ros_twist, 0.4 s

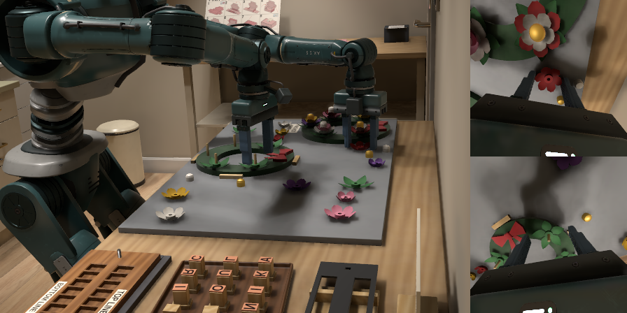R 405 -15 58, 0 0 -100, -33 -94 0, 75. L 608 163 27, 0 0 -100, 95 -31 0, 51. Base. Camera 701 -1291 453, -25 92 -29, 97 24 -7

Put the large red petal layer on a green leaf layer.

right_twist: {linear: {x: -0.063, y: -0.149, z: 0.072}, angular: {x: 0.00, y: 0.00, z: 0.00}}
right_gripper: {position: 0.075}
left_twist: {linear: {x: -0.001, y: -0.001, z: 0.013}, angular: {x: 0.00, y: 0.00, z: 0.00}}
left_gripper: {position: 0.051}
cmd_vel: {linear: {x: 0.000, y: 0.000}, angular: {z: 0.000}}
